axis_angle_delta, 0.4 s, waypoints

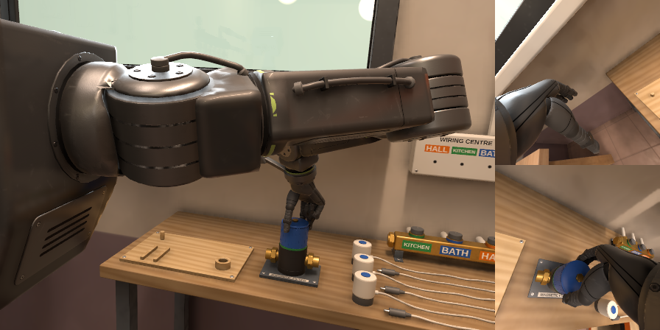R 502 -337 98, -22 16 -96, 80 -52 -28, 54, tips 11 7 105, 20 74 105, 6 74 105, -9 36 47, -18 35 43. L 544 163 259, 0 0 -100, -100 0 0, 81, tips 13 10 103, 18 -89 104, 3 -90 105, -11 -90 102, -24 -88 86. Base. Camera -262 -338 387, 97 14 -20, 15 -99 5

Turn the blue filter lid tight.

right position: 0.1 -0.1 0.0; rotation: -0.01 0.01 -1.00 53.8; gripper: 3.9; thumb: 0.4 3.1 -0.6; index: -0.2 -1.6 -0.1; middle: 0.0 -1.5 -0.2; ring: 0.0 0.0 0.0; little: 0.0 0.0 0.0
left position: 0.1 0.0 0.0
base: 0.0 0.0 0.0
